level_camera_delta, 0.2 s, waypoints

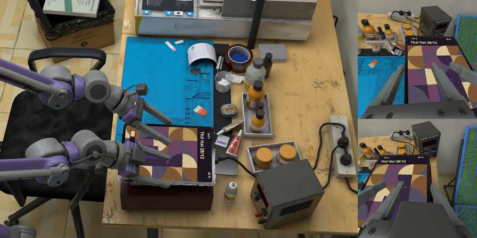R 21 1292 733, 77 62 11, 0 17 -99, 65. L 24 1292 858, 77 62 -14, -5 -16 -99, 65. Camera 1455, 4 82 57, 100 -4 0

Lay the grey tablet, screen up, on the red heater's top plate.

R499506488503497499495 L498508471496502501495
